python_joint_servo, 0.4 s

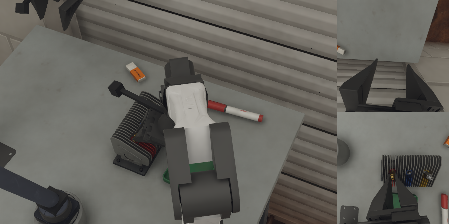R joints 36 -14 134 46 69 113, 216 -62 82, -4 42 -90, 96 26 8, 12. L joints 1 25 77 79 90 -3, 397 297 109, -1 1 -100, 7 100 1, 75. Camera -306 -514 1052, 50 35 -79, 50 -86 -7
right.servo_j([0.632, -0.244, 2.341, 0.806, 1.198, 1.970])
right.gripper.move(0.012)
left.servo_j([0.019, 0.437, 1.340, 1.377, 1.577, -0.053])
left.gripper.move(0.075)

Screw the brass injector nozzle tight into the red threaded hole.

right.servo_j([0.636, -0.257, 2.352, 0.804, 1.198, 2.037])
right.gripper.move(0.027)
